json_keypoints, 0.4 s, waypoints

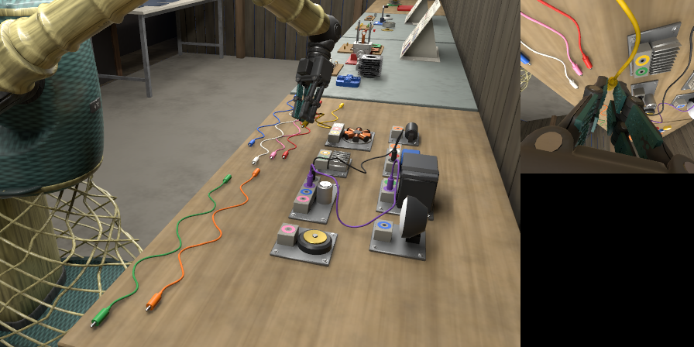R 761 -2 117, -19 -55 -81, 75 -62 24, 12. Base. Camera 755 -1140 501, -8 89 -44, 100 10 0
{"arm": {"points": [784.2, 63.9, 214.4, 749.5, 7.5, 113.1, 773.1, -12.0, 120.7]}, "base": [0.0, 0.0, 0.000]}

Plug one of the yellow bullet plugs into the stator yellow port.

{"arm": {"points": [774.6, 65.8, 263.7, 776.6, 36.9, 146.8, 784.3, 19.5, 152.9]}}
